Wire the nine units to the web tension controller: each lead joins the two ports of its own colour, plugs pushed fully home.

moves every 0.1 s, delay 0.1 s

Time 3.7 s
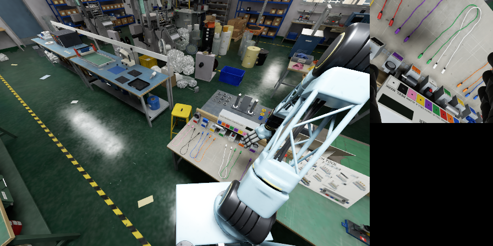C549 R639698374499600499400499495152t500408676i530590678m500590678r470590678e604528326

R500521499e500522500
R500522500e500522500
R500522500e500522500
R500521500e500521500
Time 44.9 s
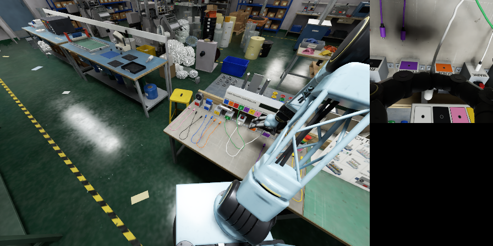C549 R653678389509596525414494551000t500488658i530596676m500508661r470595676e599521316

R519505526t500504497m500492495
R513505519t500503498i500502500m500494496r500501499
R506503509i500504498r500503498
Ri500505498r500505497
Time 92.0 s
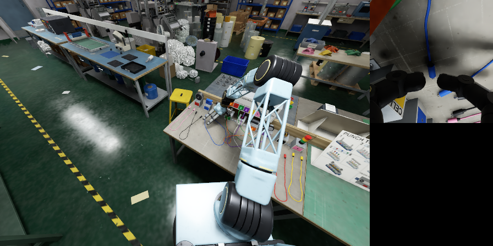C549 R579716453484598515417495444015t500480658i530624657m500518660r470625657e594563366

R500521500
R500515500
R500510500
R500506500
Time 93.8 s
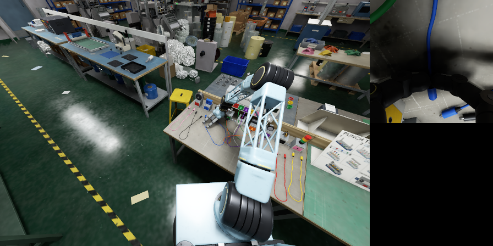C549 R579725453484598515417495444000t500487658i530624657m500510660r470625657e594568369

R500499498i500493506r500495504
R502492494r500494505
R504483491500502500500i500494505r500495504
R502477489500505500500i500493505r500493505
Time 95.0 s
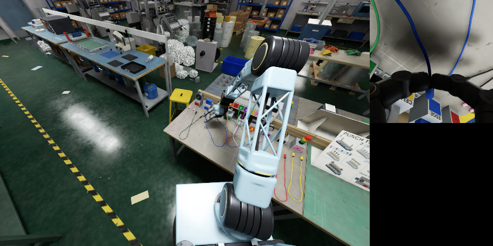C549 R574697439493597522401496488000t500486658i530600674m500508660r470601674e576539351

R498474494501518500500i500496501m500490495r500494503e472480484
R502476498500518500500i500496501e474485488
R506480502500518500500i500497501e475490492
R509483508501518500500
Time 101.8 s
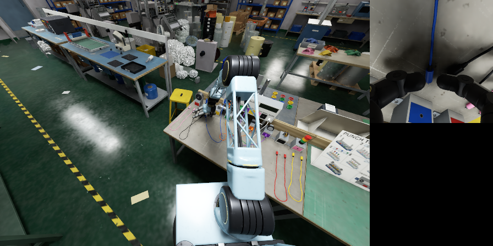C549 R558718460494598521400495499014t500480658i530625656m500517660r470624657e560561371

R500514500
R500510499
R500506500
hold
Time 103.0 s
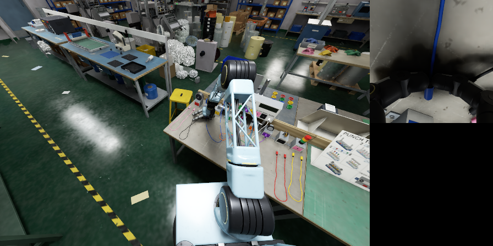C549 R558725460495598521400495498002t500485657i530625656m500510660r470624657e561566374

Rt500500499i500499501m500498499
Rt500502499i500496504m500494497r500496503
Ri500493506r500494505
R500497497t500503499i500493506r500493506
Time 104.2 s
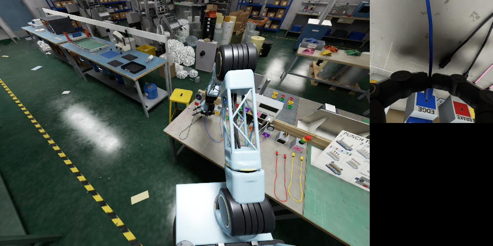C549 R553702452500597524403495523000t500486657i530608669m500508660r470609669e549548362

R481471502501519500500i500499500r500502498e454490483
R481490510501517499500i500502499e459505495
R484509518501514499500i500503498r500502498
R492527522500509499500i500503498
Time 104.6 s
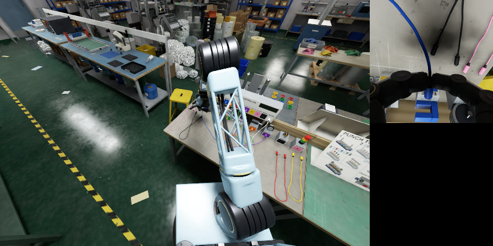C549 R544693456508597525413494549000t500486657i530608670m500508660r470610668e529545356

R503539523i500502499
R511544522
R515543521501500500500
R515534520
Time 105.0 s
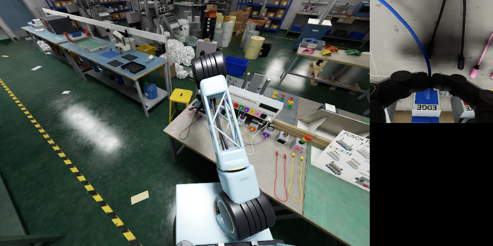C549 R546708464510597524415496552000t500486657i530610668m500508660r470609668e528557365

R513521518
R510509513i500500499r500501499
R505502506r500501500
Ri500498501r500499501
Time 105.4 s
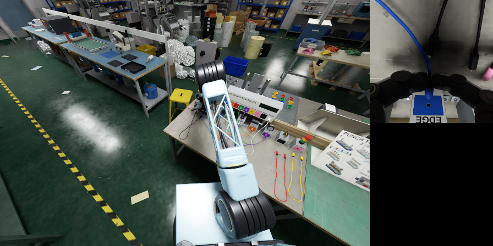C549 R551716470509597524415495552000t500486657i530609669m500508660r470609668e532567372

Ri500496502r500496503
Ri500495503r500494503
R501501502501500499500
R503501506503500498500i500499501r500499501
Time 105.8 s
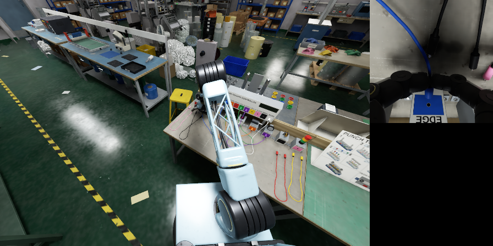C549 R551716471509596525415495552000t500486657i530606670m500508660r470605671e532567372

R504501508504500498500i500501500
R505500508r500502499
R505500507
R505499506
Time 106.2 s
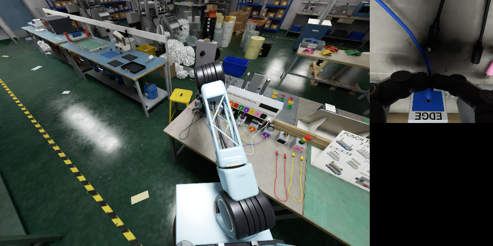C549 R553717474511595528415495552000t500486657i530606670m500508660r470606671e531568373

R504499505
R503499504
R501500505
R500499506
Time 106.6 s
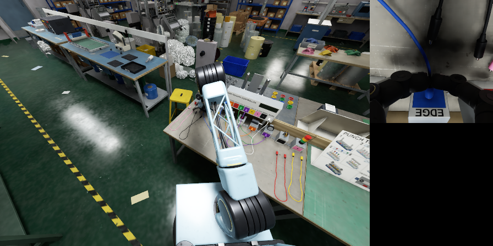C549 R554717476511595528415495552000t500486657i530606670m500508660r470606670e533570374

R501498507i500501499r500501499
R503498508i500502499m500494497
R505498508t500504498i500501499m500493497
R506498509t500505497m500492496e501505503
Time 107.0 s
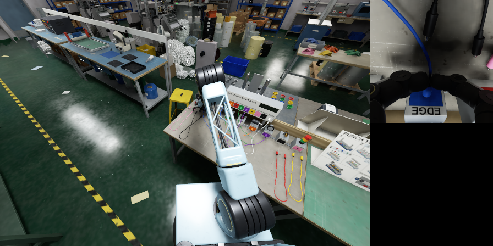C549 R554716478511595528415495552000t500485658i530608670m500508660r470607669e533571375

R506497509
Rt500506497m500491495r500500501
R506498507i500499501r500499501
Rt500507496m500490494
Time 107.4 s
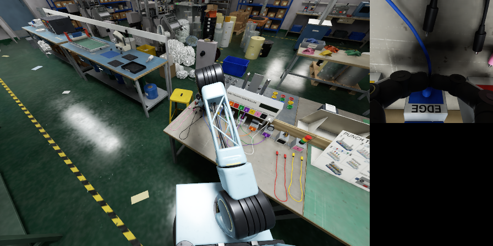C549 R555716479511595528415495553000t500485658i530607670m500508660r470608669e533572375

Rt500508496i500498502m500489494r500497502
R503498506i500497502r500497502
R503498505m500488493
R502498504t500505497i500503498m500493496r500504498
R501498502t500500499i500514491m500503499r500514491
R500499501t500496499i500516489m500509500r500516489
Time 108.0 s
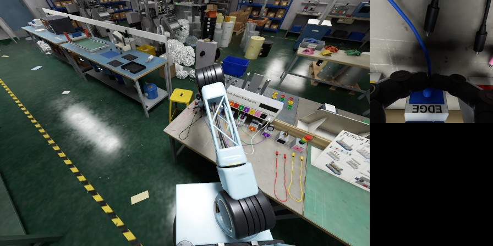C549 R555716479511595528415495552000t500485658i530606671m500508660r470607670e533572375

R500499500t500495500i500513490m500510501
R500499499t500495500m500508501r500507494
R500498499t500496501i500505496r500505495
R498493496t500498500i500505496m500501500r500504496
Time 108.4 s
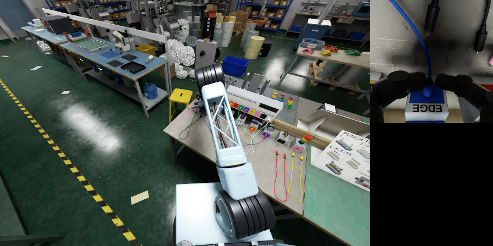C549 R555716478512595529415495552012t500481658i530619662m500517660r470621661e532571375

R493488491499500500500t500500501i500505496r500505496
R486485482498502501500t500501500
R481487473497505502500i500502498r500504496
R479489467496507503500r500501499
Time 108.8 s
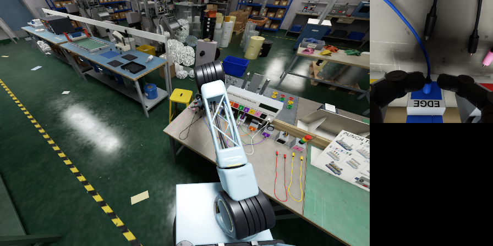C549 R552712474511596527415495553015t500480658i530624658m500518660r470624658e530566372

R478492466496506503500
R482497472496505502500
R488501480496505502500
R494502490
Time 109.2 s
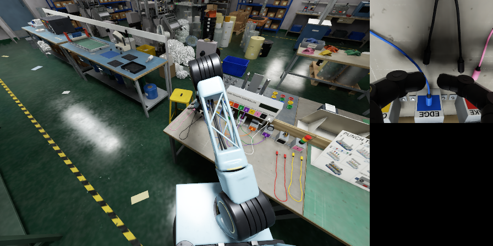C549 R543709461510597522420494560014t500480658i530625657m500518660r470625657e525559365

hold
hold
hold
R500506500
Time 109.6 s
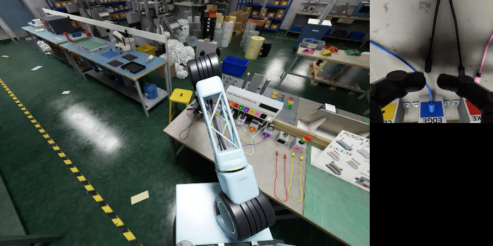C549 R542709458509598520422495563014t500480658i530625657m500518660r470625657e524558365

R500513500500501500500
R501523500
R501529500500501500500e496519511
R501528500
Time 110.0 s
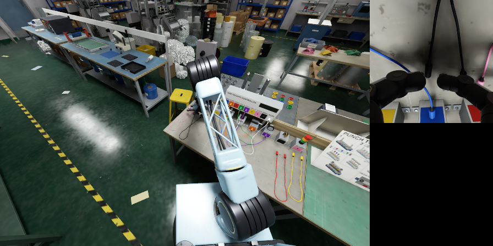C549 R542714458509598519423495563014t500480658i530625657m500518660r470625657e524561367

R500521501
R500514500
R500510500
R500506500
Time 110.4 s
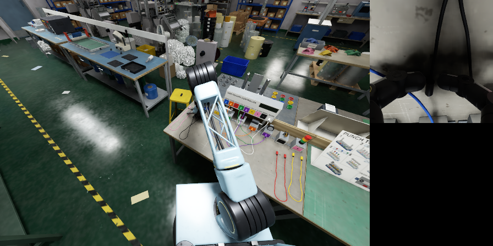C549 R542724458509598519423495564014t500480658i530625657m500518660r470625657e523568371

hold
hold
Rt500502501m500496500
Rt500503501m500495500
Rm500495500
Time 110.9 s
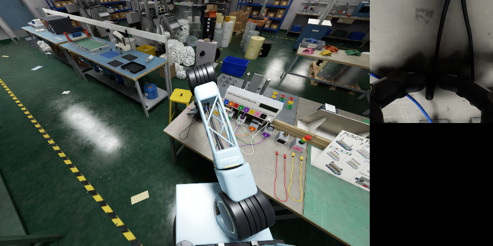C549 R542725459510598519423495564013t500481657i530625657m500517660r470625657e523569371

R499501500t500503501m500495500
Rt500503501m500495500
Rt500503501m500495500
Rt500503501m500495500
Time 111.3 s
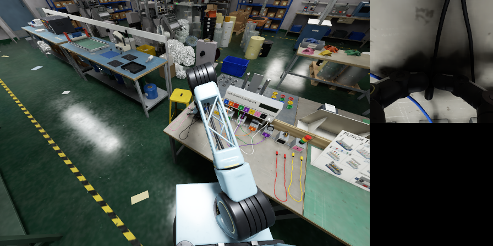C549 R542725459510598519423495564003t500485657i530625657m500511660r470625657e523569371

Rt500499500m500498499
Rt500502499i500496503m500494497r500496503
Rt500503498i500493506r500494505
R499497498t500503499i500493506r500493506
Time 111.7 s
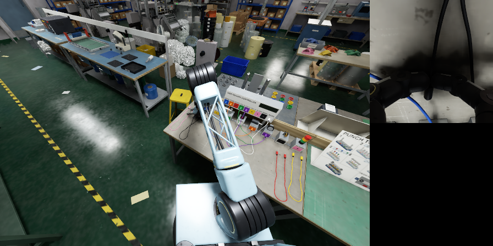C549 R542725459509598519423495564000t500485657i530624658m500509660r470624658e523569371

R496490494i500493506r500493506
R497482487i500493505r500493505
R501477477i500494504r500494504
R508475468i500495504r500495504
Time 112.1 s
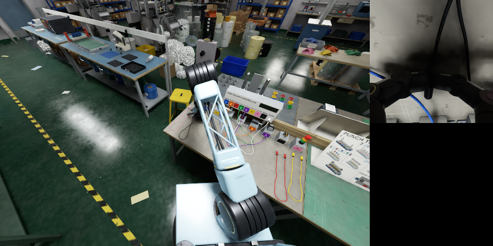C549 R541720455509598519423495564000t500486658i530614666m500509660r470614666e523562366

R514473462i500493504r500493504
R518468463i500494504r500494504
R519462470500499500500i500498501r500498501
R520458475i500498501r500498501
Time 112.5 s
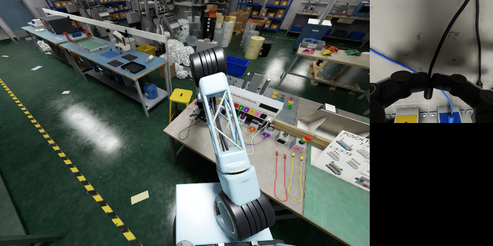C549 R546710441509598520423494563000t500486658i530607670m500509660r470607670e527549359

R522457477500498499500i500499500r500499500e511466469
R528462477i500500499r500500499e514469471
R535469475499498499500i500503498r500503498e521473474
R542477475499498499500i500504498e527477479
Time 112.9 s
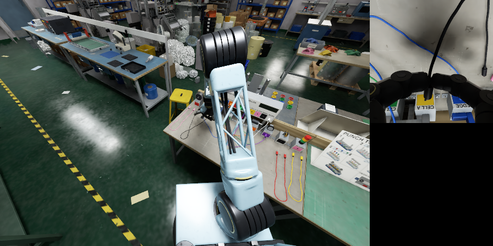C549 R556692431509597522421494561000t500486658i530606671m500509660r470606671e534534346

R545484475500498500500r500503499e530482483
R546490476500498500500e532486486
R547493476e533489487
R548494477500499499500
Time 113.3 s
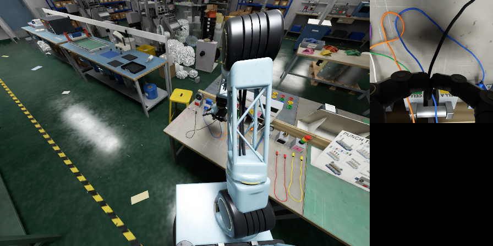C549 R577684419509597522419494558000t500486658i530610668m500509660r470610668e550524336

R548493476500499499500r500501499
R548494476500498499500
R548493476
R548494476500499499500
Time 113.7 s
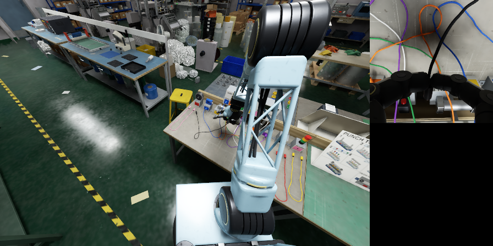C549 R594682411509597523418495557000t500486658i530610668m500509660r470610668e561521331

R548494476500499499500
R548494476500498500500
R548494476500498500500
R549493477
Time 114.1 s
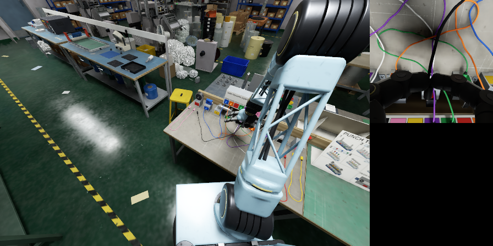C549 R615679400509597523416495555000t500486658i530610668m500509660r470611668e575518324

R549494479501498499500
R549497490e528503492
R549500505e526510505
R542504521e523516516
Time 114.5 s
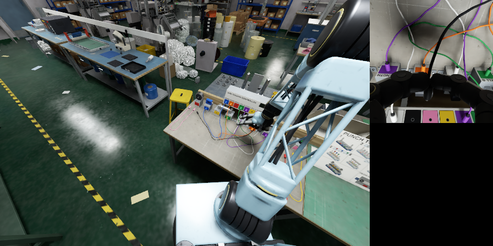C549 R636677393509596525415495552000t500486658i530610668m500509660r470611668e588518318

R534507531r500498501e519519523
R524507531i500497502r500496503e513518523
R516506526i500496502r500494503e509514518
R510503516i500496502r500495503e505509511
